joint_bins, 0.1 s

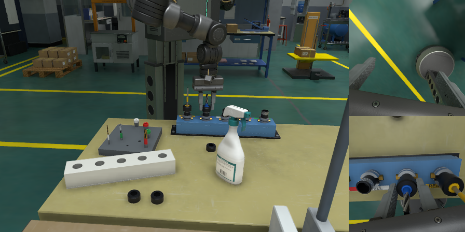R joints 88 31 -110 109 -71 -8 18, 467 -219 112, 0 0 -100, -52 -85 0, 34. L joints -6 133 7 113 -69 38 125, 375 510 441, 0 0 -100, 0 -100 0, 110. Torso joints 748. Base. Camera 1182 -933 503, -73 56 -39, 61 79 0

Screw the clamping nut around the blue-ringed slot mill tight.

126 128 132 127 125 128 163 58 128 128 128 128 128 128 128 255 128 128 128 128
